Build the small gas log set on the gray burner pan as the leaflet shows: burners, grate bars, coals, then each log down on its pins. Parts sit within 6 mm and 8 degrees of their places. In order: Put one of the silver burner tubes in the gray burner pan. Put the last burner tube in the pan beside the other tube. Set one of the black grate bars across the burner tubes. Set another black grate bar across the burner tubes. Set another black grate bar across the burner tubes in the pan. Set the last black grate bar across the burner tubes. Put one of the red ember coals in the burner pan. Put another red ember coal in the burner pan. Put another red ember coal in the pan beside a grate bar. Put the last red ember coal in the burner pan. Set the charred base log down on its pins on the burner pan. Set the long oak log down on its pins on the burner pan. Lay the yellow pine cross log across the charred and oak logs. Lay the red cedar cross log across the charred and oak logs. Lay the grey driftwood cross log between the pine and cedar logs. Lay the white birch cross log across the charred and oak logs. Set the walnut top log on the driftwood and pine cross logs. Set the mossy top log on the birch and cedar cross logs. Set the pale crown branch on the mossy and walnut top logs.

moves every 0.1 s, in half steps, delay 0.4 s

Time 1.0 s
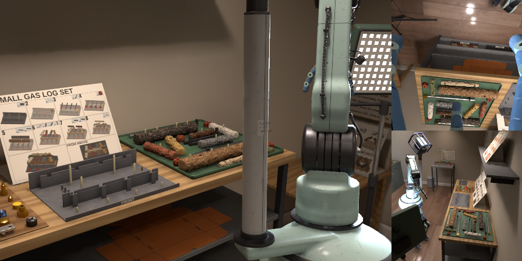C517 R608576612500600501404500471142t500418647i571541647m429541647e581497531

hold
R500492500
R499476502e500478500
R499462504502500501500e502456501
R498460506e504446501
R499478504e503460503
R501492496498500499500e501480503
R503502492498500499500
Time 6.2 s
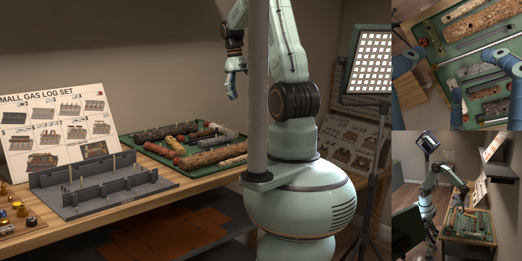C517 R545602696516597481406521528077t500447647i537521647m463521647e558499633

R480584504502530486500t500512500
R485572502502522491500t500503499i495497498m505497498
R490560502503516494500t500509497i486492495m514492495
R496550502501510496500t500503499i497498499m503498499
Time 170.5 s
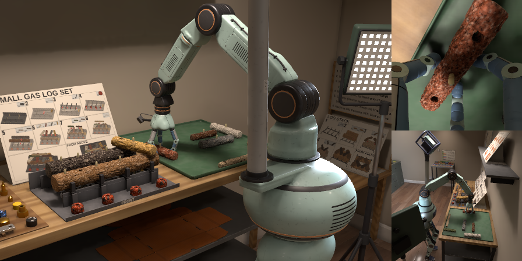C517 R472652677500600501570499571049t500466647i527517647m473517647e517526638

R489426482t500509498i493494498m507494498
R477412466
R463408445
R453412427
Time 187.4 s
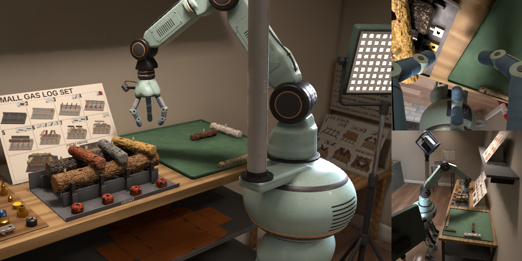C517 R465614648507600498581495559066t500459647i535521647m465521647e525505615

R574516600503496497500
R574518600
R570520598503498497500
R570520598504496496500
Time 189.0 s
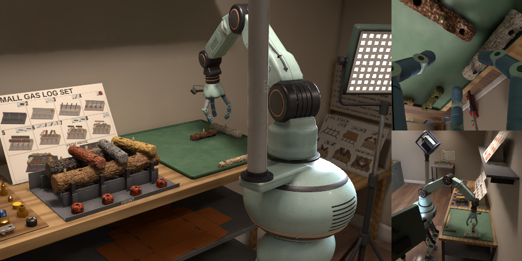C517 R529632734516599505573485566066t500459647i535521647m465521647e544526658

R512522516
R503512506
hold
hold
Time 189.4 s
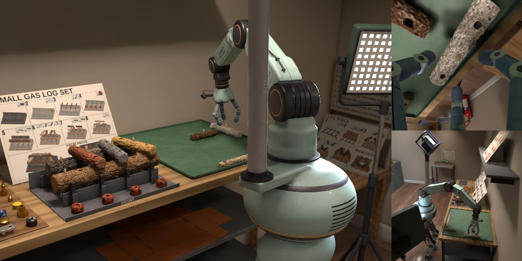C517 R539640748517598506572484567066t500459647i535521647m465521647e549539668

hold
R499510499
R497520497
R499530499
R499534499
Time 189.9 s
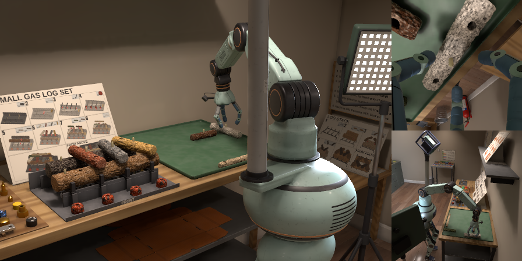C517 R540642749517598507572482567066t500459647i535521647m465521647e550542670

R500530500
R500522500
R500512500
hold
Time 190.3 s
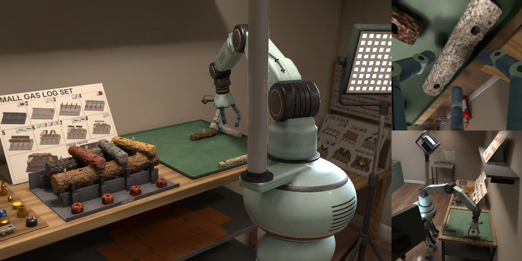C517 R540645749517598507572482567066t500459647i535521647m465521647e549544671

hold
Rt500511500i490494500m510494500
hold
Rt500512500i489493500m510493500
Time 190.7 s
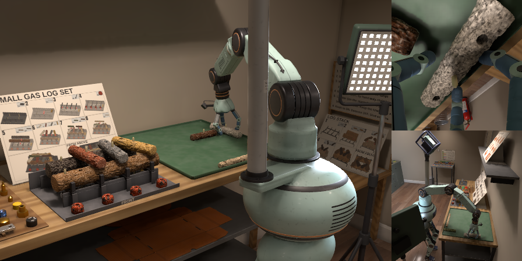C517 R540651749517598507572483567065t500460646i535521647m465521647e549547672

Rt500500499i498498499m501499499
Rt500503498i496496497m504496497
Rt500507497i492494496m508494496
R500492500m509494497
R500476500t500510498i492494497m508494497
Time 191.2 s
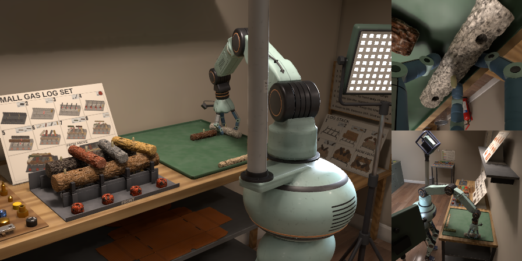C517 R540651749517598507572483567050t500467647i528517647m472517647e549547672

R495456493500498500500
R486440482497492500500i494494498
R468434461496482502500m505494498
R447438436493470502500
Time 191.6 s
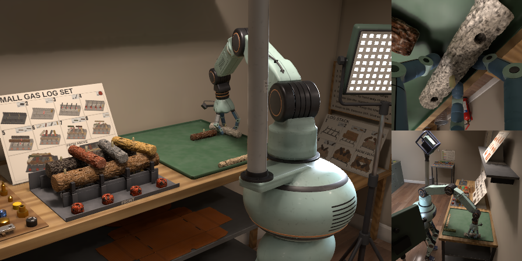C517 R540651749517598507572483567044t500467646i524516645m476516645e549546671

R432442417493462502500
R426452409493458502500
R423458403492456503500
R422462402492454503500
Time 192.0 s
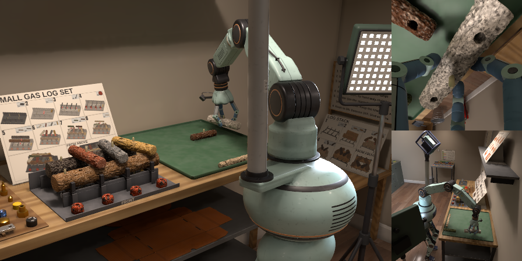C517 R536639744516598507567484572042t500467647i522516645m478516644e548537667

R423466403492454503500
R422470405492454503500
R419472402492454503500
R420474403493456505500
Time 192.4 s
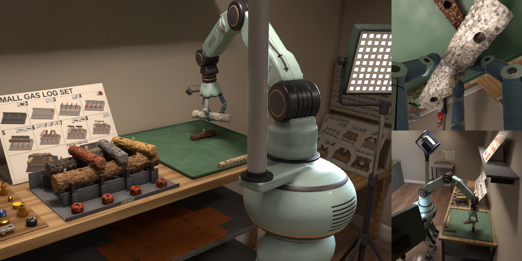C517 R520628725513599507542488590041t500467647i521515645m479515644e543521653

R420476401493454505500
R422478402493452505500
R419480402496452504500
R419480402496454504500
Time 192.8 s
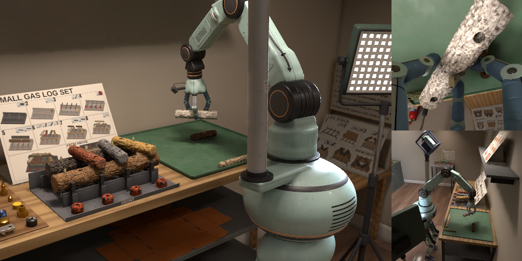C517 R505622707509599506513493599041t500467647i521515645m479515644e538511641

R420482403496454504500
R420484401497452506500
R420484401497452506500
R420486401497454506500
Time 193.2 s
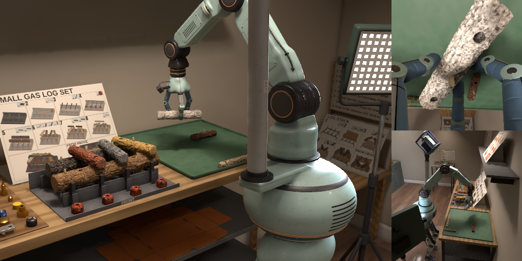C517 R485617682504600505473496596041t500467647i521515645m479515644e534506629

R420488403497454506500
R420490403499454504500
R419490402500454506500
R419492402500454506500
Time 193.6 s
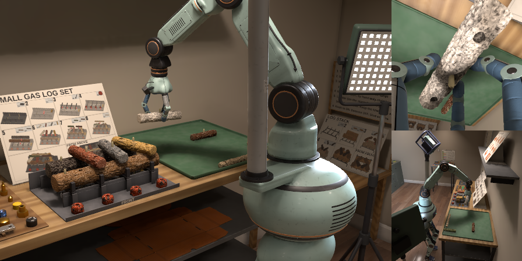C517 R467613661499600504441496581041t500467647i521515645m479515644e530504619

R419494399500452506500
R420496403502454507500
R417498401502452507500
R419500402502452507500
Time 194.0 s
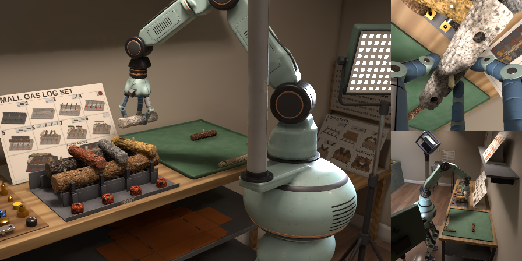C517 R450611639495600503417494556041t500467647i521515645m479515644e523505611

R420504401503452506500
R420508401505454507500
R422514405505456507500
R425520407505456507500
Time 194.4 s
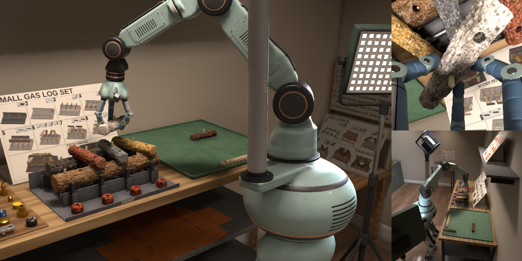C517 R432610617490599502403490523041t500467647i521515645m479515644e515509603

R434528421505462507500
R447536439503470506500
R465536461502480504500
R483532480500490503500
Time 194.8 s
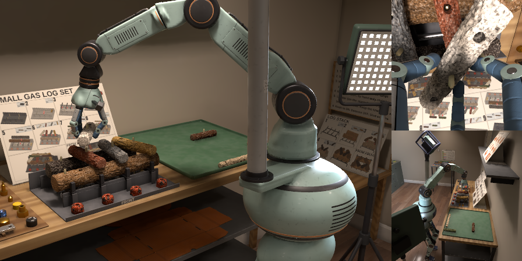C517 R416611598486599501401486492041t500467647i521515645m479515644e504518593

R494522492
hold
hold
hold
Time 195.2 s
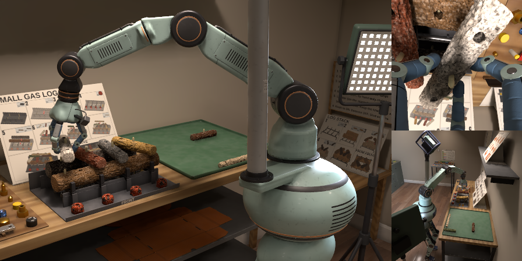C517 R402618582482598500408484465041t500467647i521515645m479515644e496530587

hold
R496502502503500494500
R494504503506502487500
R496512502505502488500
R497518500503500494500
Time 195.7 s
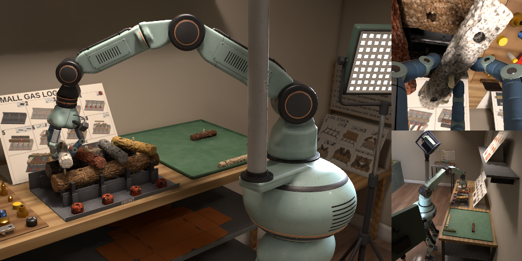C517 R401621580482598500408483463041t500467647i521515645m479515644e495531586

R500524500
R500528500
R500524500
R500516500
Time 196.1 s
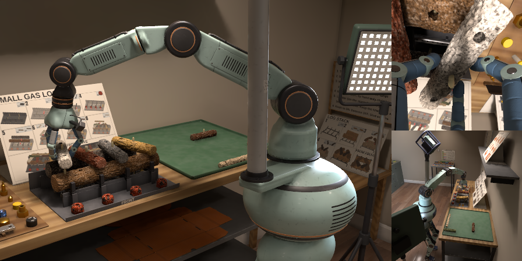C517 R401623581488599503407490464041t500467647i521515645m479515644e492537585

hold
hold
R500502500t500507498i497496499m503496499
Rt500503500i499499500m501499500
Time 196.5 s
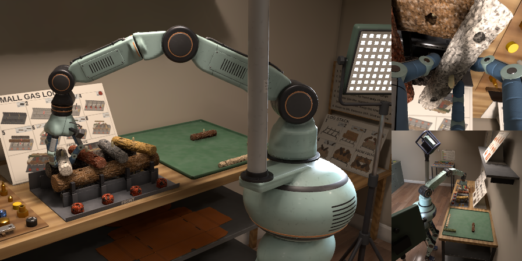C517 R401628581489599503407491464041t500467647i521515645m479515644e490540585

R500500500t500499500i501501500m499500500
Rt500497500i503501500m497501500
Rt500495500i505502500m495502500
Rt500491499i513505501m488505501
Rt500494499i512504501m489504501
Rt500498499m491502501
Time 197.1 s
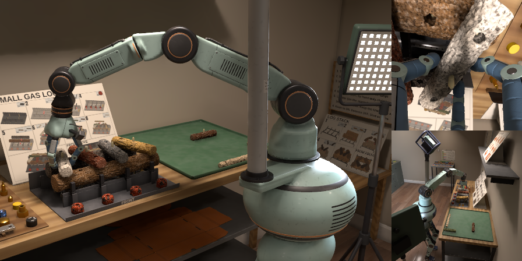C517 R401629581489599503407491464043t500466647i521516645m478516645e490540585

Rt500501500m496501501
R500498500m498500501
R500494500
R500482500
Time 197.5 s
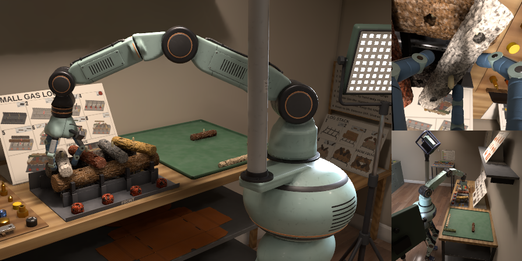C517 R401629581489599503407491464063t500458646i532520646m468520646e490540585

R501466501
R506448508500502500500
R515440522499506499500
R537444552499512499500
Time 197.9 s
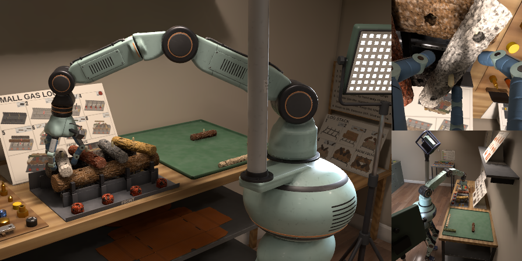C517 R401628581489599503407491464065t500459646i534521646m465520646e490540585

R559454581499520499500
R571468597497524497500
R576478604497524497500
R576488604497524497500
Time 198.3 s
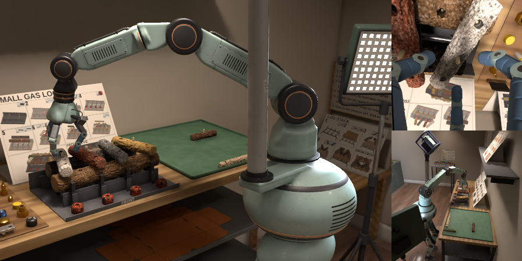C517 R403617584489599503406491467065t500459646i534521646m465520647e493534586

R577492602497526497500
R577498605497526497500
R576500604497524497500
R577504605498526496500
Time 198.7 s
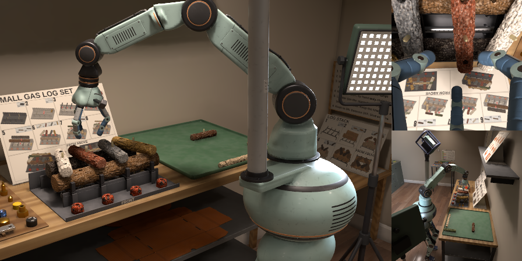C517 R419611605490599503402491483065t500459646i534521646m465520647e504519596

R577506605500526497500
R574508603500526497500
R574508603497526497500
R576512604497524497500
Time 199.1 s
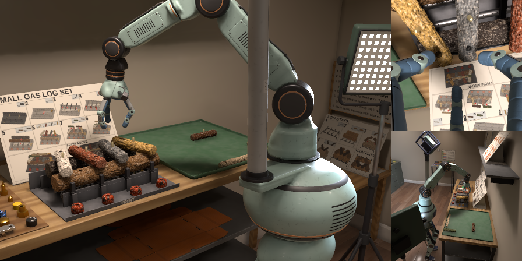C517 R436610628492600502400492503065t500459646i534521646m465520647e515510606

R577512605500524497500
R576514604500526497500
R574516603500526497500
R574520603500524497500
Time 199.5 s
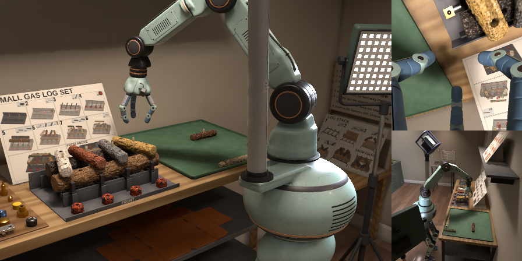C517 R452612651493600501403493522065t500459646i534521646m465520647e523507615

R576522604500524497500
R574524603500524497500
R573524601500524497500
R574528603500526497500
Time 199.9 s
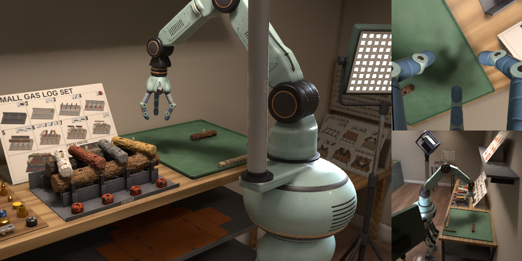C517 R467615671495600501408495538065t500459646i534521646m465520647e529507625

R573532601500526497500
R573536601500524497500
R571540600500524497500
R568546592500522497500
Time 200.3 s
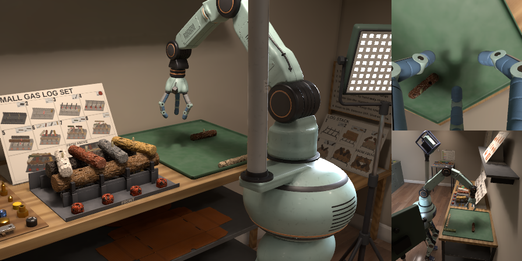C517 R486621696497600500417497556065t500459646i534521646m465520647e533511637

R565552586501522499500
R549554568501516499500
R535552548501512499500
R518544527
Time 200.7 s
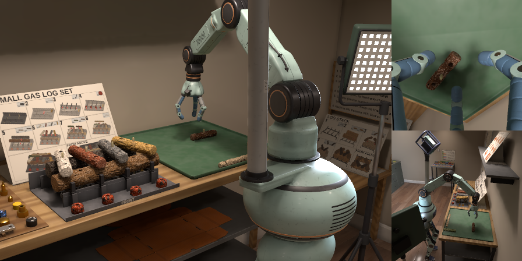C517 R502629718499600499429500571065t500459646i534521646m465520647e538521650

R508530512503502500500
R503516503
R500504500
hold
